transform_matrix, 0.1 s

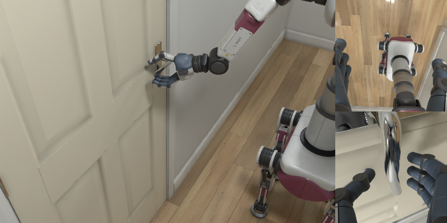R 504 -611 1021, 32 -90 -31, 0 32 -95, 50, tips 0 -35 145, 23 33 146, 0 33 146, -23 33 146. L 456 124 1186, 0 0 -100, 0 -100 0, 126, tips 0 76 145, 23 -74 147, 0 -74 147, -23 -74 147. Camera 1380 -34 1753, -64 -38 -66, -52 86 0
right matrix: -0.948 0.002 0.319 0.504 -0.301 0.323 -0.897 -0.611 -0.105 -0.946 -0.306 1.021; gripper: 0.050; thumb: 0.000 -0.035 0.145; index: 0.023 0.033 0.146; middle: 0.000 0.033 0.146; ring: -0.023 0.033 0.146
left matrix: 1.000 0.000 0.001 0.456 0.000 -1.000 0.000 0.124 0.001 0.000 -1.000 1.186; gripper: 0.126; thumb: 0.000 0.076 0.145; index: 0.023 -0.074 0.147; middle: 0.000 -0.074 0.147; ring: -0.023 -0.074 0.147

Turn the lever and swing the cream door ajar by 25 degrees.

right matrix: -0.947 -0.019 0.321 0.508 -0.310 0.323 -0.894 -0.612 -0.086 -0.946 -0.311 1.007; gripper: 0.033; thumb: 0.000 -0.023 0.145; index: 0.023 0.022 0.147; middle: 0.000 0.022 0.147; ring: -0.023 0.022 0.147
left matrix: 1.000 0.000 0.000 0.457 0.000 -1.000 0.000 0.124 0.000 0.000 -1.000 1.186
